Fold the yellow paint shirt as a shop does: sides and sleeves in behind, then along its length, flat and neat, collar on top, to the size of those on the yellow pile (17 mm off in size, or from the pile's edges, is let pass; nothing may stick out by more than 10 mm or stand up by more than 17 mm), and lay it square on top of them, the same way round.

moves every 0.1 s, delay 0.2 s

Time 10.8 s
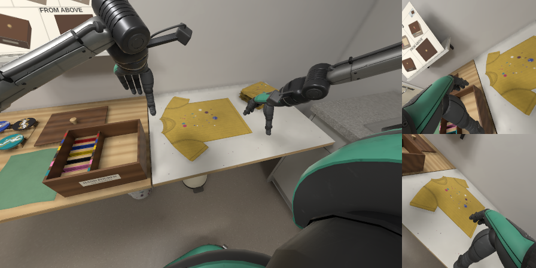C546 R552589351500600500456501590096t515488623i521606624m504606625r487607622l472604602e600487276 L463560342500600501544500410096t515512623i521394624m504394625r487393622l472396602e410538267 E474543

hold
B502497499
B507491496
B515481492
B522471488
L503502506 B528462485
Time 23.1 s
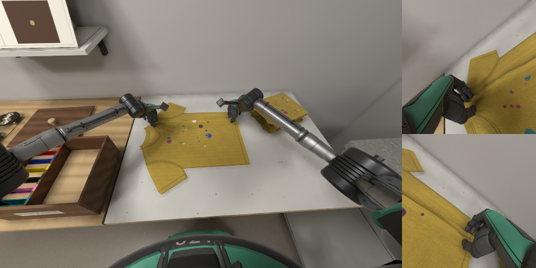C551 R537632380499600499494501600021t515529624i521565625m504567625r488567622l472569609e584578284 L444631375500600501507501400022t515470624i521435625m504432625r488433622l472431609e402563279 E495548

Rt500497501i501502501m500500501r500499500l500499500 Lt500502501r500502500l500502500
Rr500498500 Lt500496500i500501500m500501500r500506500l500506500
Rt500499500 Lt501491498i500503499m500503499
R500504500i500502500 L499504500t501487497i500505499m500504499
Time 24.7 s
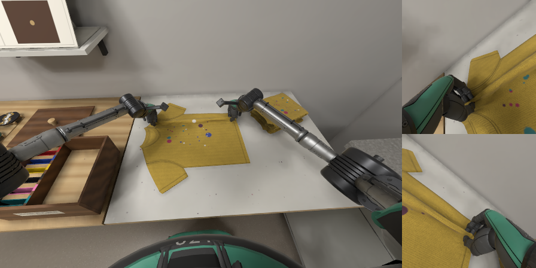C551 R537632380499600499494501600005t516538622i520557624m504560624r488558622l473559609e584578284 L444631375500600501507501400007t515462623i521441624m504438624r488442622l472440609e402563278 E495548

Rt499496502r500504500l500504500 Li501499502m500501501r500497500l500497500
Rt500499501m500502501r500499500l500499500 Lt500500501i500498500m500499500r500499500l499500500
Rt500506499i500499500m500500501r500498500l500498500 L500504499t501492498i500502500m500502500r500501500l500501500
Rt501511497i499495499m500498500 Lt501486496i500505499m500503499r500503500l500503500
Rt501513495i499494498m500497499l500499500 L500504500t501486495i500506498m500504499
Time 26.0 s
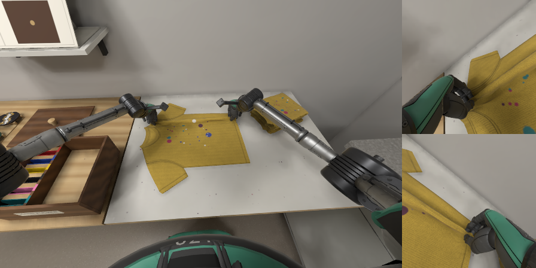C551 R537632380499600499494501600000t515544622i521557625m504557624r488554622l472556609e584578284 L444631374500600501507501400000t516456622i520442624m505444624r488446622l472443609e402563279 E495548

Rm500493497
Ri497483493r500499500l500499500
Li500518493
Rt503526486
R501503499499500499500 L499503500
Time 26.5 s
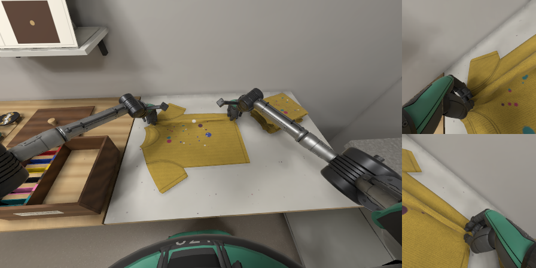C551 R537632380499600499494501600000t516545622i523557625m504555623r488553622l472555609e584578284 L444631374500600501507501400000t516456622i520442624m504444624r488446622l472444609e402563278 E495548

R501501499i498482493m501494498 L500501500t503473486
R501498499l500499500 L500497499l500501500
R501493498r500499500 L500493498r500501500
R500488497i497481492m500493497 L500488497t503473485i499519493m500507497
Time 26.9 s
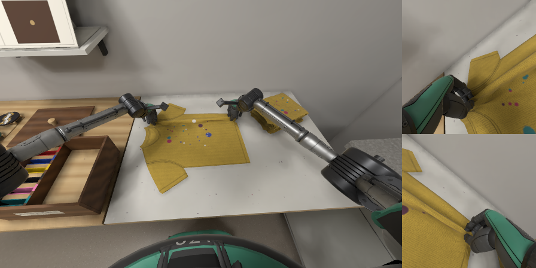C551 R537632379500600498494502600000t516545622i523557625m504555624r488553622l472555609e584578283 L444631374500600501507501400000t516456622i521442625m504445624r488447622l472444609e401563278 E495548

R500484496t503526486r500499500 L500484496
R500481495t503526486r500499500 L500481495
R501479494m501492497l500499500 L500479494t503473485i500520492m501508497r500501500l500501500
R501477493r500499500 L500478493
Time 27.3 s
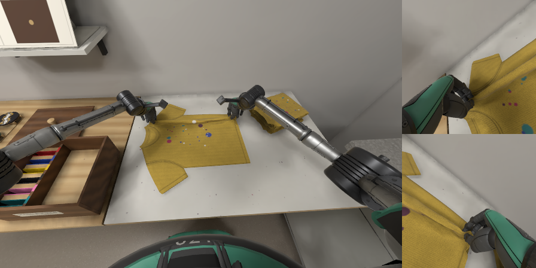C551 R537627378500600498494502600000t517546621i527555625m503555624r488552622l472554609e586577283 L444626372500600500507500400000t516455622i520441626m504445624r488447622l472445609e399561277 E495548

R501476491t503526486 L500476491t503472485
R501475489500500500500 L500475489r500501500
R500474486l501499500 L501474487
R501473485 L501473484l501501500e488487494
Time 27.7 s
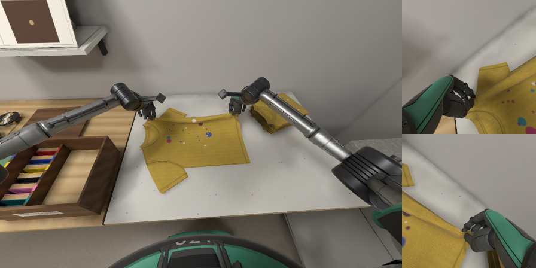C551 R538618375500600498494502600000t517547622i527556625m504555625r488551622l472553609e590575282 L444616369500600501507501400000t517454622i526443626m505445625r488448622l472446609e395558275 E495548

R501473483 L501473483499501500500
R502474481500500500500 L501474481
R501475479 L502475479
R502476477 L501476477
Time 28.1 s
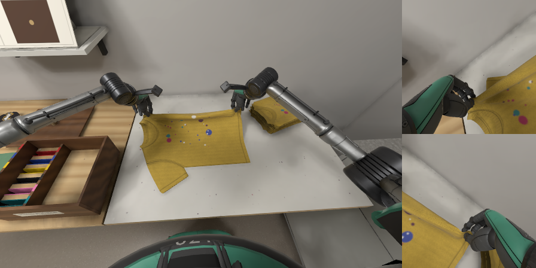C551 R538605367500600499494501600000t517547622i527556626m504555625r488551622l473552609e595573280 L445604362500600500506500400000t517454622i526443626m505445625r488449622l473447609e390553272 E495548

R502477476e514491494 L501477476
R502479475 L502479475
R501481475500500499500 L502481475
R502484474 L501483475
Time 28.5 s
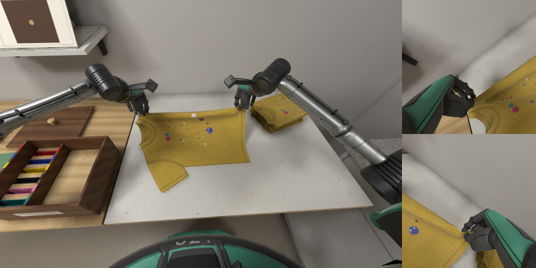C551 R539596358500600499494501600000t517547622i527556626m504555625r488551622l473552609e601570277 L445595352500600500506500400000t517454622i526443626m505445625r488449622l473447609e385549267 E495548

R502485475 L501485474
R502488475 L502488475499500500500
R501490475 L502490476
R502492477 L502492477
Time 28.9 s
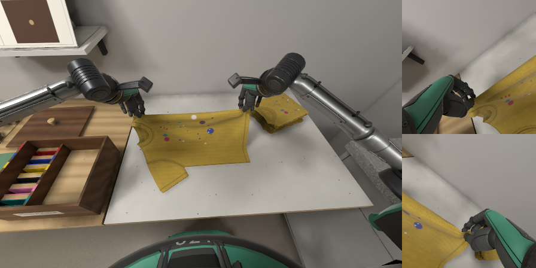C551 R539591348501600499494501600000t517547622i527556626m504555625r488551622l473552609e605568273 L446589343500600500506500400000t517454622i526443626m505445625r488449622l473447609e381547262 E495548

R502493479 L501493479
R501494482 L501495481
R501496484 L501496484
R501497487 L501497487e496494494
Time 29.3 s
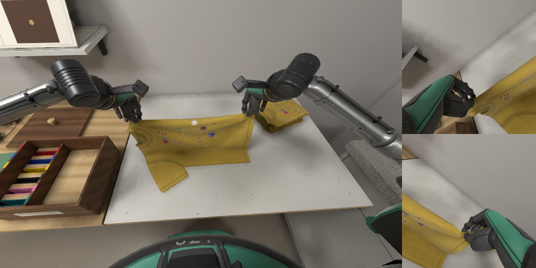C551 R540587339501600499494501600000t517547622i527556626m504555625r488551622l473552609e609566269 L446586334500600500506500400000t517454622i526443626m505445625r488449622l473447609e378545257 E495548

R501498490 L501497490
R500499493 L501498493
R500500495 L501499495
hold
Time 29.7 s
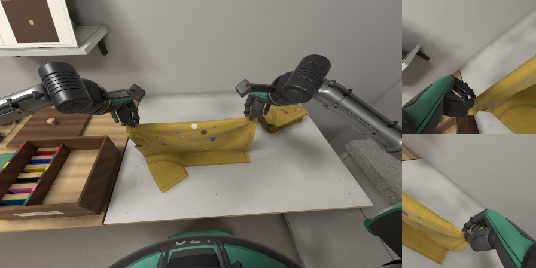C551 R540586334501600499494501600000t517547622i527556626m504555625r488551622l473552609e611565267 L447585329500600500506500400000t517454622i526443626m505445625r488449622l473447609e377544255 E495548

hold
hold
hold
R500499500
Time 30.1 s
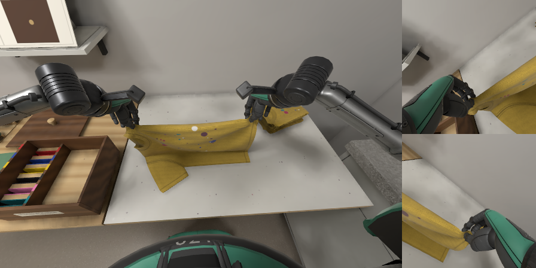C551 R540586333501600499494501600000t517547622i527556626m504555625r488551622l473552609e611564267 L447585328500600500506500400000t517454622i526443626m505445625r488449622l473447609e377543255 E495548

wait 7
R500500498 L500500497 B502500500
R501500494 L500500494 B505500500
R501500491 L500500491 B509500500
R501500490 L501500490 B512500500
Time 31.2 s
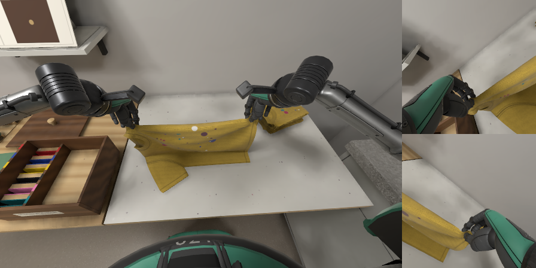C551 R540586333501600499494501600000t517547622i527556626m504555625r488551622l473552609e612564267 L447585327500600500506500400000t517454622i526443626m505445625r488449622l473447609e377543255 E495548

R501500488 L501500488 B513500500
R501500487 L501500487 B514500500
R501500486 L501500486 B514500500
R501499487e507491493 L501499487 B512500500
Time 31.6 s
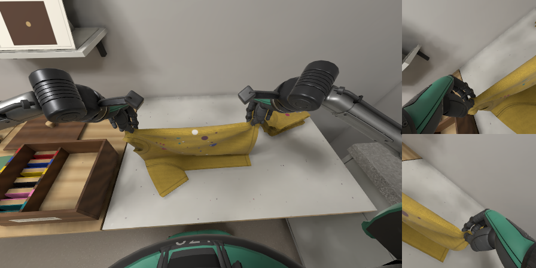C551 R541586328501600499494501600000t517547622i527556626m504555625r488551622l473552609e614562264 L447585323500600500506500400000t517454622i526443626m505445625r488449622l473447609e375543252 E495548

R501499491 L501499491 B509500500
R501500493 L501499494 B506500500
L501500496
R500499498
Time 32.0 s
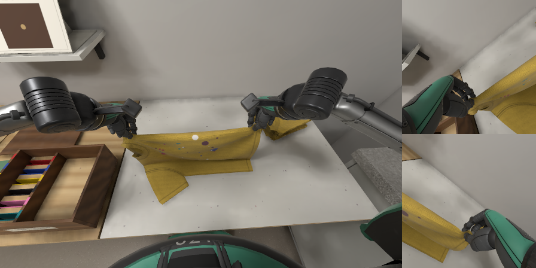C551 R541586324501600499494501600000t517547622i527556626m504555625r488551622l473552609e616560261 L448585318500600500506500400000t517454622i526443626m505445625r488449622l473447609e375542250 E495548

hold
hold
hold
hold
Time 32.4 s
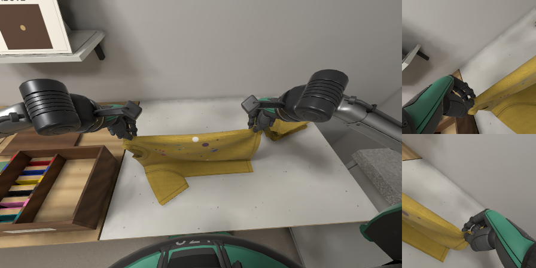C551 R541586323501600499494501600000t517547622i527556626m504555625r488551622l473552609e616560261 L448585318500600500506500400000t517454622i526443626m505445625r488449622l473447609e375542250 E495548

hold
hold
hold
hold
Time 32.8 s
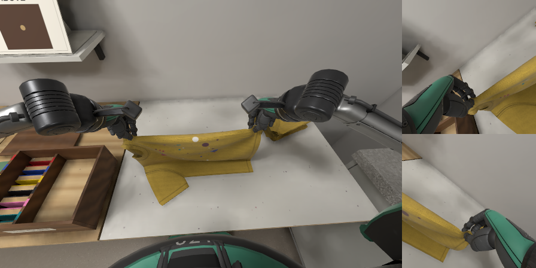C551 R541586323501600499494501600000t517547622i527556626m504555625r488551622l473552609e616560261 L448585318500600500506500400000t517454622i526443626m505445625r488449622l473447609e375542250 E495548

hold
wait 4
R500502502 L500502501
R501505504500500501500 L500504503
R500506504 L500506505499500500500
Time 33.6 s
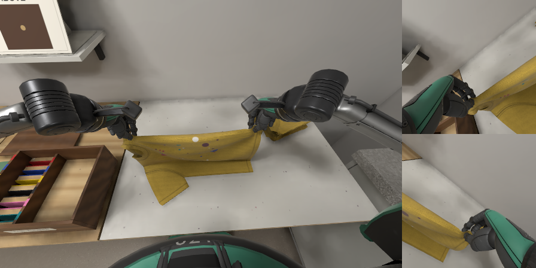C551 R541587324501600499494501600000t517547622i527556626m504555625r488551622l473552609e616560261 L448585318500600500506500400000t517454622i526443626m505445625r488449622l473447609e375542250 E495548

R500506505499500500500 L500506505498500500500
R500507505498500500500 L499507505498500500500
R500508506498500500500 L499508505498500500500
R500509506498500500500 L499509505498500500500
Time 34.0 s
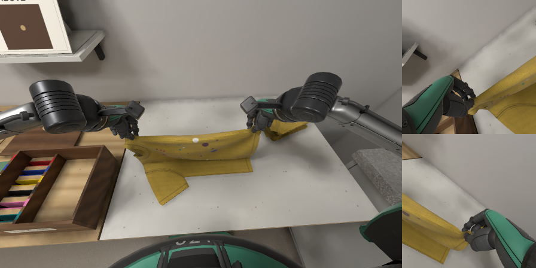C551 R541590325500600497494503600000t517547622i527556626m504555625r488551622l473552609e615561261 L448588320500600498506498400000t517454622i526443626m505445625r488449622l473447609e375544251 E495548

R499509506498500499500 L500509506498500500500
R499509507497500500500 L500509507497500500500
R500509508497500500500 L499509508497500499500
R500510508497500500500 L499510508497500499500
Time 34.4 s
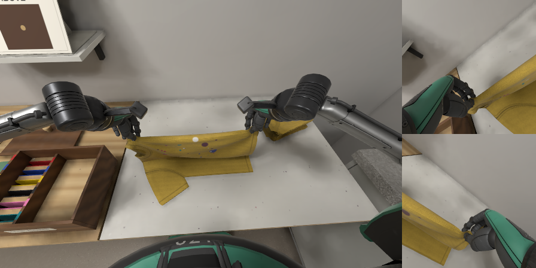C551 R541593328500600494494506600000t517547622i527556626m504555625r488551622l473552609e614564263 L447592323500600494506494400000t517454622i526443626m505445625r488449622l473447609e377545253 E495548

R499510508496500499500 L499510509496500500500
R499511509496500499500 L499511509496500500500
R499511510495500500500 L500511510495500500500
R500511511495500500500 L500511510495500500500
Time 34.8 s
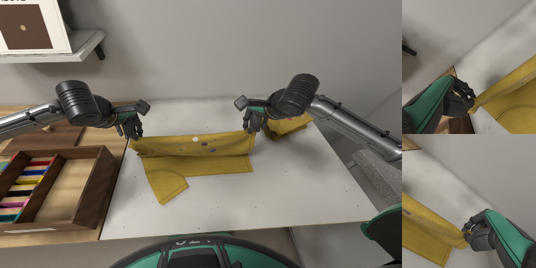C551 R541598331501599488494512599000t517547622i527556626m504555625r488551622l473552609e611567265 L447596326501599489506489401000t517454622i526443626m505445625r488449622l473447609e378547256 E495548

R500511511494500500500 L499510511494500500500
R499511511494500500500 L499511511494500499500
R499511511494500499500 L499511512494500499500
R499511512494500499500 L499512512494500499500
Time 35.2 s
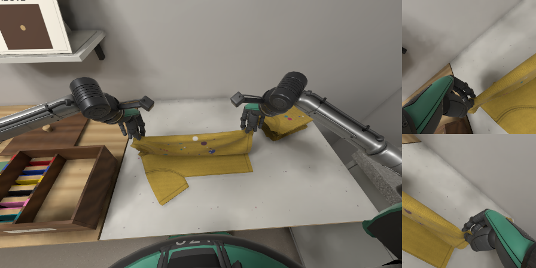C551 R540602335501598480494520598000t517547622i527556626m504555625r488551622l473552609e607569269 L447601330501598480506480402000t517454622i526443626m505445625r488449622l473447609e381549260 E495548

R499512512493500499500 L499512512493500500500
R499512513493500500500 L499512512493500500500
R499512513494500500500 L499512513494500500500
R499512513494500500500 L499512513494500500500
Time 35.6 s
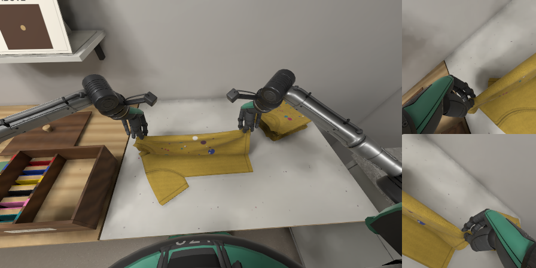C551 R540607340502596471494529595000t517547622i527556626m504555625r488551622l473552609e602571274 L447606335502596471506470405000t517454622i526443626m505445625r488449622l473447609e385552265 E495548

R499513512494500499500 L499512513494500500500
R499513513494500499500 L499512513494500499500
R499512513494500499500 L499513513494500499500
R499512513494500500500 L499513513494500500500
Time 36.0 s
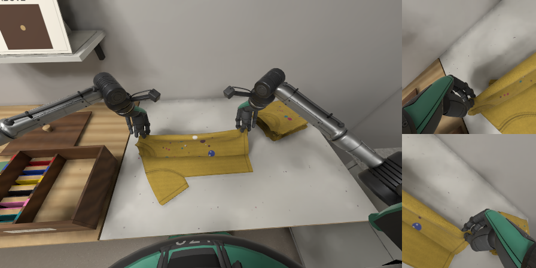C551 R540613345502593462494538592000t517547622i527556626m504555625r488551622l473552609e596573278 L446611340502592462506462408000t517454622i526443626m505445625r488449622l473447609e389554271 E495548

R500512513495500500500 L499512513495500500500e513501514
R500512514496500500500 L499512514496500500500
R499511514497500499500 L499511514497500500500
R499511514497500499500 L499511514497500500500
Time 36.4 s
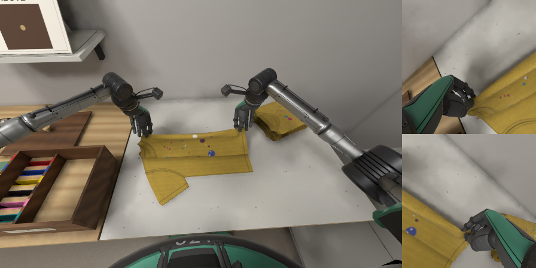C551 R540617350503589455494545589000t517547622i527556626m504555625r488551622l473552609e591573283 L446616345503589455505455411000t517454622i526443626m505445625r488449622l473447609e395555276 E495548

R499511514498500500500 L499511514498500500500
R499511514499500500500 L499511514499500500500
R499510514499500500500 L499511514499500500500
R499509514 L499509514499500500500
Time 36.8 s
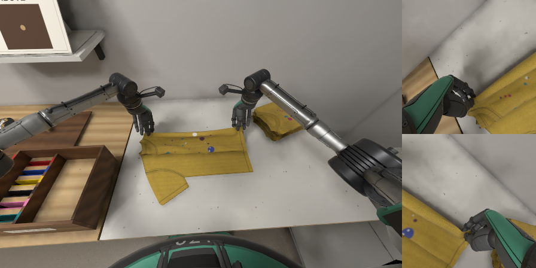C551 R539622356503587451494549587000t517547622i527556626m504555625r488551622l473552609e585573287 L446621351503587451505451413000t517454622i526443626m505445625r488449622l473447609e400557280 E495548

R499509514499500500500 L499508514
R499508514 L499507514
R499507513 L499507514500500500500
R499505513 L499506514
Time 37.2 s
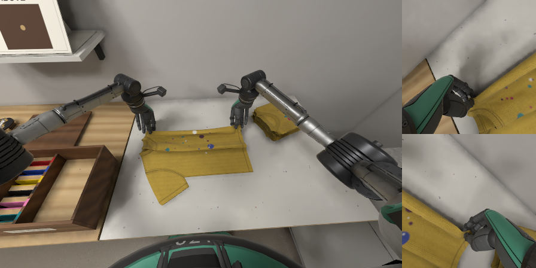C551 R539626362503586450494550586000t517547622i527556626m504555625r488551622l473552609e579572290 L445624356503587450505450413000t517454622i526443626m505445625r488449622l473447609e406558284 E495548

R500505512 L499505513
R499504513 L499504512
R499504512 L499504512
R498503511 L499503512
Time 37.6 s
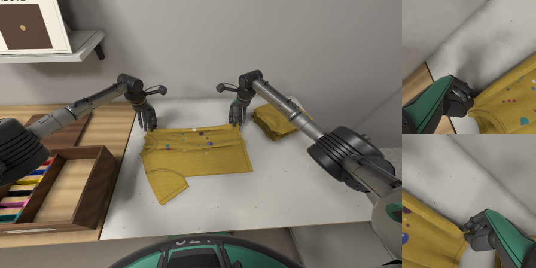C551 R539628367503586450494550586000t517547622i527556626m504555625r488551622l473552609e575571293 L445627362503586450505450414000t517454622i526443626m505445625r488449622l473447609e412558287 E495548

R499503510 L499503511
R500502509 L499502510
R500502509 L500502509
R500502508 L500501508
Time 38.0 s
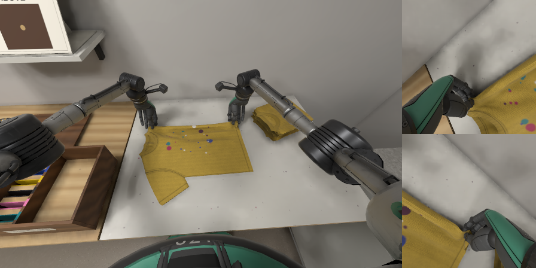C551 R538630371503586450494550586000t517547622i527556626m504555625r488551622l473552609e570568296 L444628366503586450505450414000t517454622i526443626m505445625r488449622l473447609e418558290 E495548

R500501507 L499501507
R499500504
L500500502
hold
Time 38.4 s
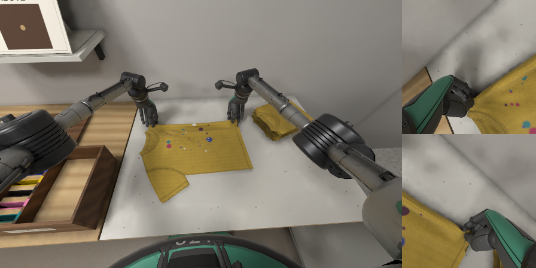C551 R538630374503587450494550586000t517547622i527556626m504555625r488551622l473552609e566567298 L444629369503586450505450414000t517454622i526443626m505445625r488449622l473447609e422557291 E495548

hold
hold
L500499500500499500500
R500499500t501518490i493485494m501494497r500501500l499502500 Lt501481490i494515494m500506497r500498500l499498500
R500498500t499501498i494495497m500501499r500507500l500506500 L500498500t499498498i495505497m499499499r500493500l500494500
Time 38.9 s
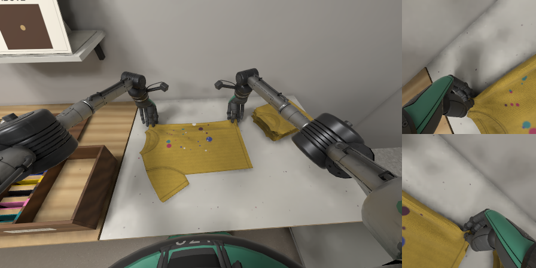C551 R538630374503587450494550586000t517547622i527556626m504555625r488551622l473552609e566567298 L445629369503587450505450414000t517454622i526443626m505445625r488449622l473447609e423557292 E495548

R500497501t498491502i495500499m500502500l500507500 L499497500t499509502i497501499m499498500l500494500
R500496501t500483503i498507499m500508500r500507499l500509500 L499496500t500517503i498494500m500492501r500492500l500489500
R500496501i498504500m500504501r500504500l500505500 L500496500t501513503i499497501m500496501r500496500l500495500
R500496501t500488502i499508501m500507501r500508500l500508500 L501496501t500512501i499493500m500493500r500493500l500493500
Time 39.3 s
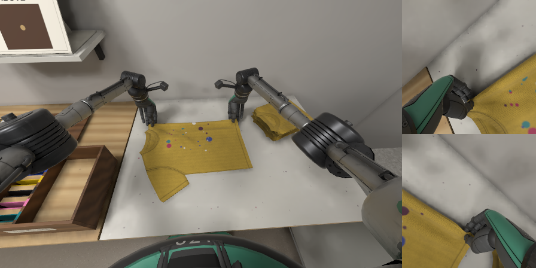C551 R538629375503587450494550586005t515539623i522558625m504559625r488558621l472560609e566566298 L444628369503587450506450414006t515462624i522442625m504441625r488442622l473440609e422557292 E495548

R500496502t500496500i500503500m500502500r500505501l500504500 L500496502t500502500i500499500m500499500r500497500l500498500
R500497503t500494500i500507500m500507500r500509500l500508500 L500497503t500505500i500494500m500494500r500493500l500494500
R500497503t500500499i500501500m500501500r500502500l500502500 L500497504t500501500i500498500m500498500r500498500l500498500
R499496504t500495500i500506500m500506500r500506500l500506500 L500496505t500506500i500493500m500494500r500493500l500493500
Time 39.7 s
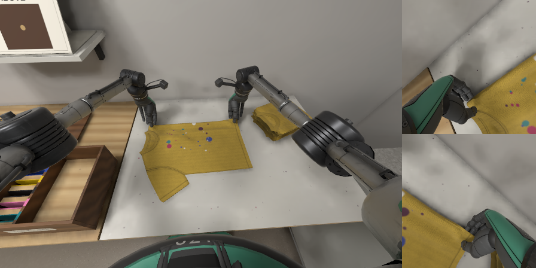C551 R538628375503587450494550586022t515528624i521565625m504565625r488565622l472567609e566565299 L444627370503587450506450414021t515471625i521436626m504435625r488435622l472433609e423556292 E495548

R499493505t500498500i500502500m500502500r500502500l500503500 L500494505t500501500i500499500m500499500r500499500l500498500
R499490505t500493500i500507500m500507500r500507500l500507500 L500491505t500506500i500494500m500494500r500494500l500494500
R500488504 L499488504t500506500i500495500m500494500r500494500l500495500
R500486503 L499485503i500495500m500495500r500495500
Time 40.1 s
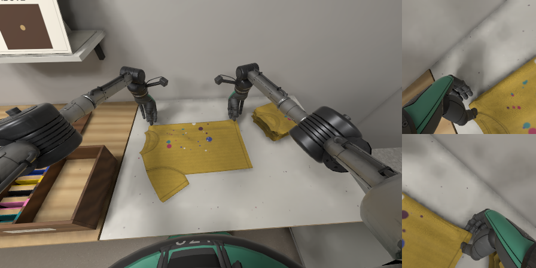C551 R538625377503587450494550586035t515522624i521572625m504572625r488572622l472575609e564563300 L444624372503587450506450414033t515477625i521429626m504429625r488429622l472426609e426555293 E495548

R500485501 L500485501l500498500
R500489500 L500490500
hold
hold
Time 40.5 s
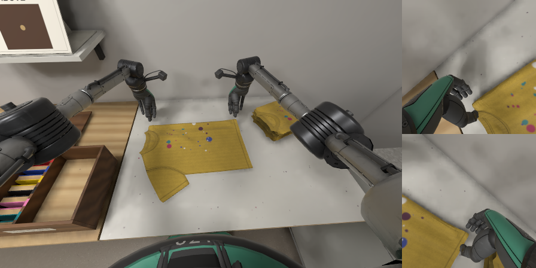C551 R538620378503587450494550587039t515520624i521574625m504574625r488575622l472576609e564561301 L444619373503587450506450414040t515481625i521426626m504426625r488425622l472423609e425553294 E495548

L500499500
hold
R500497497501501500500 L500495497501500500500
R500493494502501500500 L500492494503500500500
R501489491503500500500 L500489491504500501500e472498490
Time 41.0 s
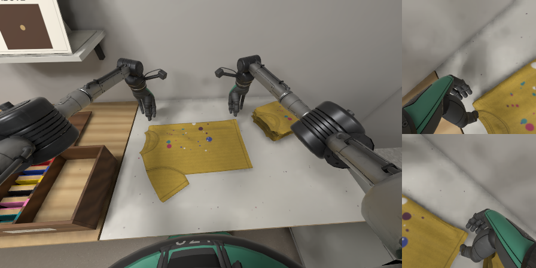C551 R538620378503587451495550587039t515520624i521574625m504574625r488575622l472576609e565562301 L444618372503587450506450413040t515481625i521426626m504426625r488425622l472423609e424553293 E495548

R500487489504500500500 L501488489505500501500
R501488487505500500500 L501487487505500500500
R501489487506500501500e525507488 L501488485505501500500
R501490485506500501500 L501491483506500500500
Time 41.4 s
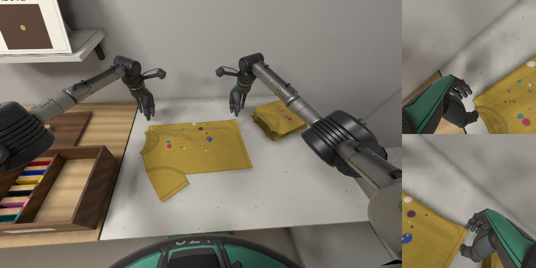C551 R538616374503590456495544590039t515520624i521574625m504574625r488575622l472576609e573566297 L444614369502590457506457410040t515481625i521426626m504426625r488425622l472423609e412552289 E495548

R501493483506500501500 L502495481507500500500
R502497480507500500500 L502498478508500500500
R502499479508500500500 L502499477509500500500
R502501477509500501500 L502501474509500500500
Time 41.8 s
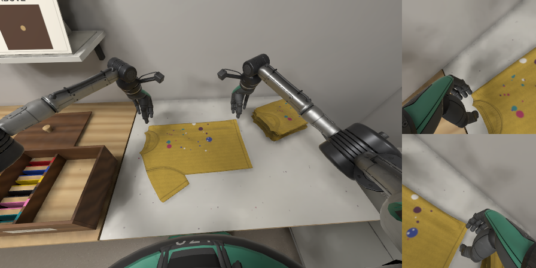C551 R539613367503594466495534594039t515520624i521574625m504574625r488575622l472576609e584569290 L445611361502595468506468405040t515481625i521426626m504426625r488425622l472423609e401553282 E495548

R502501476510500501500 L503501473509500501500
R502502474510500501500 L504502472509500501500
R502502474509500501500 L504503472509500500500
R502504474508500501500 L503504473508500500500
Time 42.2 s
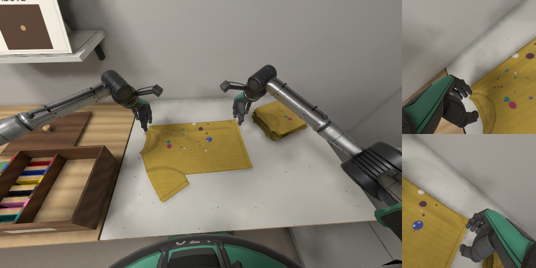C551 R539614358502598479494521598039t515520624i521574625m504574625r488575622l472576609e594573280 L446612352501598480507480402040t515481625i521426626m504426625r488425622l472423609e391554272 E495548

R501504475507500500500 L503504474507500500500e485498481
R501505476506500500500 L503505475506500500500
R501506478505500501500 L503506476505500500500
R502508479504500501500 L503509477504500500500
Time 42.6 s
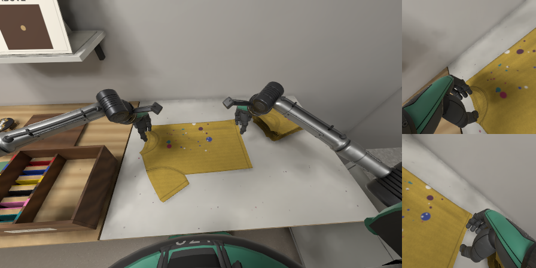C551 R539615349501599490494511599039t515520624i521574625m504574625r488575622l472576609e602574271 L447614342501600491507491401040t515481625i521426626m504426625r488425622l472423609e385554264 E495548

R502510481504500500500 L502510479504500500500
R502511483503500500500 L501511481503500501500
R502511484502500500500e510495488 L501511482503500501500
R502511486502500500500 L502511484
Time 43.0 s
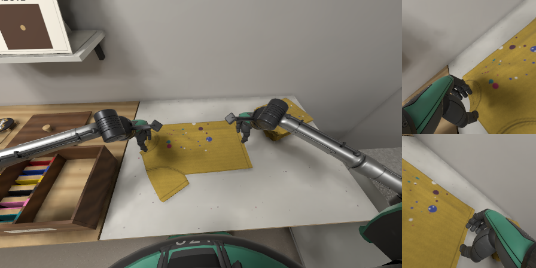C551 R540619341501600495494505600039t515520624i521574625m504574625r488575622l472576609e607573264 L448618333500600497507497400040t515481625i521426626m504426625r488425622l472423609e381555258 E495548

R502511487 L502510486502500500500
R501510489501500500500 L501509488
R501507491 L500507491
R500504495 L501504495
